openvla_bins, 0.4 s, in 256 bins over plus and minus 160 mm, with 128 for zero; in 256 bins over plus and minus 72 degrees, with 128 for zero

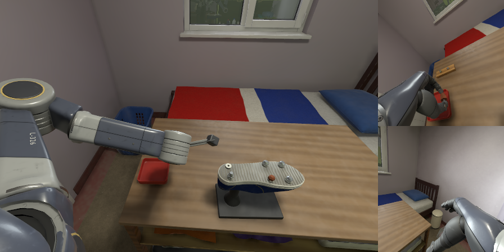R 565 216 150, 15 23 96, 87 -49 -2, 96, tips 15 -12 123, 21 106 124, 4 106 125, -13 107 122, -28 104 102. L -37 107 628, 2 69 73, 22 71 -67, 9, tips 15 -30 124, 15 -65 125, 6 -45 62, -10 -43 56, -22 -42 51. Base. Head 22 39. Camera 637, 0 -78 -63

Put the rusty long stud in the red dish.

128 128 128 128 128 128 255 128 128 128 128 128 128 128 128 128 128 128 128 128 128 128 70 137 172 135 124 122 0 128 128 128 128 128 128 128 128 128 128 128 128 128 128 128 128 128 128 128 128
